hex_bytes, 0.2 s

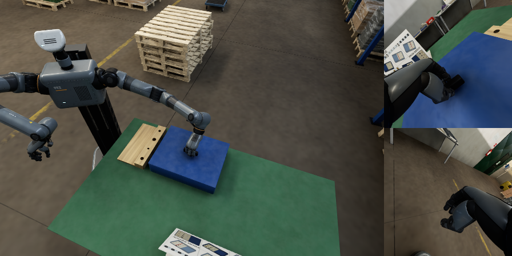R -786 987 623, 0 100 0, -91 0 -40, 22, tips 17 28 124, 25 66 125, 6 66 124, -14 66 121. L 21 1031 707, -3 100 -1, 42 2 91, 11, tips 17 -32 123, 25 -60 124, 6 -59 124, -14 -59 121. Base. Camera 1985, 2 76 65, 100 -3 0

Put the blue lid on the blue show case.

800800800800800800C5180080080080080080080080080080080080080080482F800800800FFF800800800800800800800800800800800800800800800
